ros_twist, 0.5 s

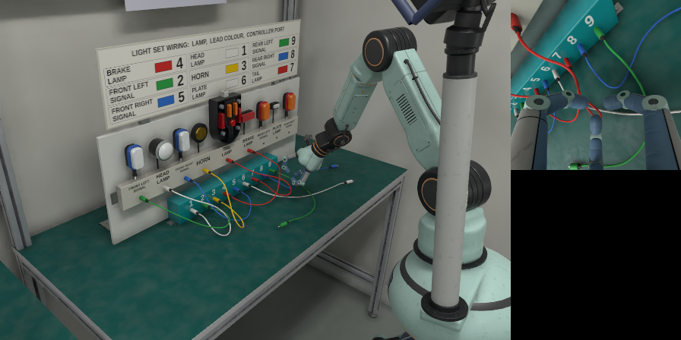R 521 -168 78, 60 9 -80, -74 -32 -59, 25, tips 0 -21 133, 18 11 132, -18 11 132. Base. Camera -205 989 774, 54 -71 -44, -79 -62 2

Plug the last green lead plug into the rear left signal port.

twist: {linear: {x: -0.124, y: 0.132, z: -0.008}, angular: {x: -0.09, y: 0.12, z: 1.09}}
gripper: {position: 0.026}
thumb: {thumb_x: 0.000, thumb_y: 0.000, thumb_z: 0.000}
index: {index_x: 0.000, index_y: 0.000, index_z: 0.000}
middle: {middle_x: 0.000, middle_y: 0.000, middle_z: 0.000}
cmd_vel: {linear: {x: 0.000, y: 0.000}, angular: {z: 0.000}}
